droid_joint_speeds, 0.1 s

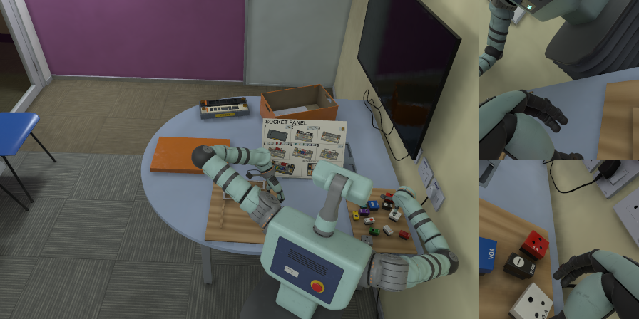R joints 65 48 -44 97 67 -97 88, 624 -180 78, 0 0 -100, 100 -9 0, 56, tips 13 5 105, 20 73 105, 5 74 106. L joints 73 115 -76 132 155 -65 -67, 319 298 131, 0 0 -100, 17 99 0, 37, tips 13 -14 104, 20 -64 106, 5 -64 105. Torso joints 160. Base. Camera -717 -171 1419, 62 39 -68, 55 -84 2

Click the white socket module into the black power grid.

[-0.02, 0.01, 0.00, 0.01, -0.01, 0.02, -0.01, 0.30, 0.000, 0.000, 0.000, 0.000, 0.000, 0.000, 0.000, 0.000, 0.000, 0.00, 0.00, 0.00, 0.00, 0.00, 0.00, 0.00, 0.53, 0.000, 0.000, 0.000, 0.000, 0.000, 0.000, 0.000, 0.000, 0.000, 0.000, 0.000, 0.000, 0.00]
